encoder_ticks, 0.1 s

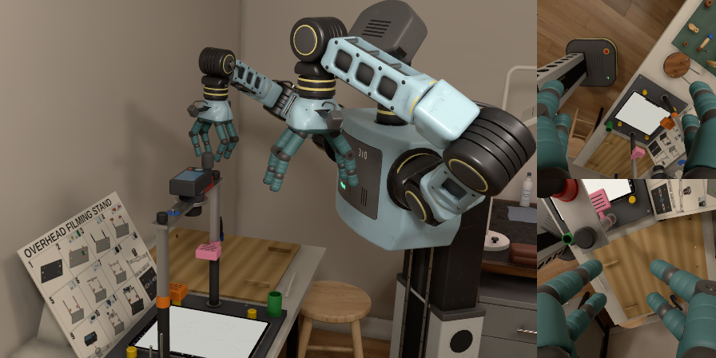R joints 111 86 -81 123 -73 113 -87, 346 -351 403, 3 -1 -100, 61 -79 3, 43, tips 19 -30 131, 19 29 131, -19 29 131, -19 -29 131. L joints 153 61 -108 116 -45 110 59, 312 234 513, 0 0 -100, 100 0 0, 112, tips 19 66 131, 19 -66 131, -19 -66 131, -19 66 131. Torso joints 745. Base. Camera 683 1182 820, -29 -91 -29, -96 29 4
3312,3029,1124,3451,1213,3330,1056,43,19,-30,131,19,29,131,-19,29,131,-19,-29,131,3792,2743,819,3372,1531,3303,2717,112,19,66,131,19,-66,131,-19,-66,131,-19,66,131,745,0,0,2048

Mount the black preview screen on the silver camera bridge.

3266,3168,1086,3458,1123,3294,1156,43,19,-30,131,19,30,131,-19,28,131,-19,-28,131,3791,2742,818,3371,1530,3303,2716,112,19,66,131,19,-66,131,-19,-66,131,-19,66,131,745,0,0,2048
